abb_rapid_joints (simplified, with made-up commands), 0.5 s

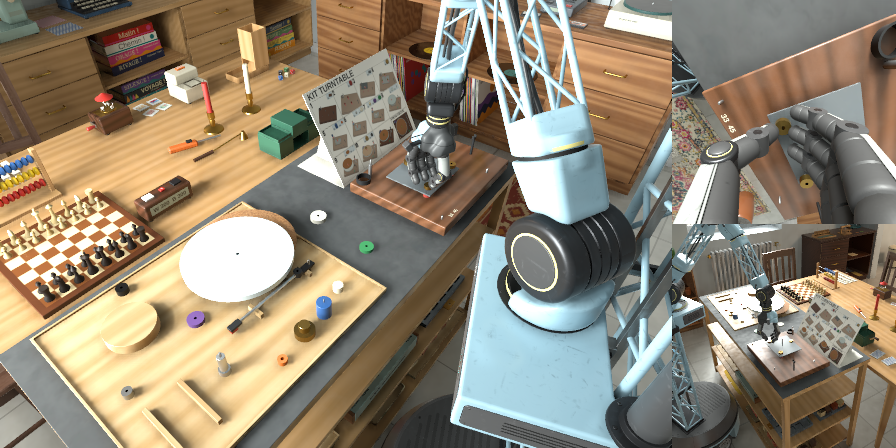R joints 46 33 -18 122 21 26 -36, 328 -486 928, 1 -4 -100, 73 -69 3, 12, tips 0 -19 176, 30 16 178, 0 16 178, -30 17 179. Torso joints 558. Base. Camera 223 590 1709, 25 -70 -67, -95 -32 -1
MoveAbsJ [45.8,33.3,-17.9,121.6,20.8,25.9,-36.1], v10, fine, tool0;
g_MoveTo 12.0;
Set_thumb [0.0,-19.0,175.8];
Set_index [30.3,16.4,178.3];
Set_middle [0.0,16.3,178.0];
Set_ring [-30.3,16.7,178.5];
Set_torso [557.7];
Set_base [0.0,0.0,0.0];

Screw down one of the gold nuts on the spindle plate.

MoveAbsJ [59.1,32.1,-1.9,121.7,0.7,24.2,-82.7], v150, fine, tool0;
g_MoveTo 11.8;
Set_thumb [0.0,-19.1,175.3];
Set_index [30.3,16.2,178.2];
Set_middle [0.0,16.1,178.1];
Set_ring [-30.3,16.8,178.5];
Set_torso [558.7];
Set_base [-0.1,0.0,0.0];
